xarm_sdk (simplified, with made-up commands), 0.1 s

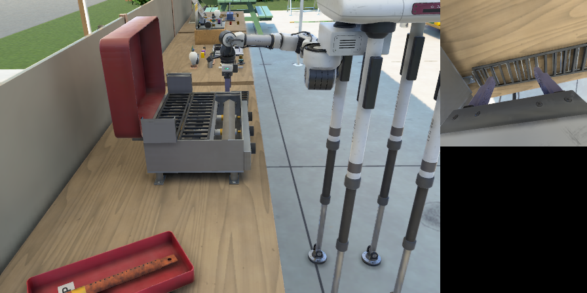R 590 -290 125, 1 0 -100, -5 -100 0, 83. Base. Camera 553 1380 674, 4 -89 -45, -100 -3 -3
arm.set_servo_cartesian([590.4, -289.6, 124.6, -179.8, -0.5, -2.7])
arm.set_gripper_position(642)
base.move(0.0, 0.0, 0.0)

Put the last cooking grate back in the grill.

arm.set_servo_cartesian([570.1, -332.9, 92.6, -180.3, -0.6, -2.8])
